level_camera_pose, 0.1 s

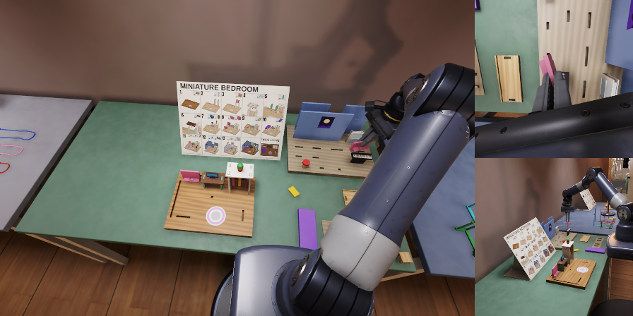R 445 617 498, -25 97 -4, -19 0 98, 5. Base. Head 5 55. Camera 787, 0 82 57, 100 0 0
R611654375475597496481500598005 B500500500 E500500

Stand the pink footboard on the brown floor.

R600653363476596489460500591000
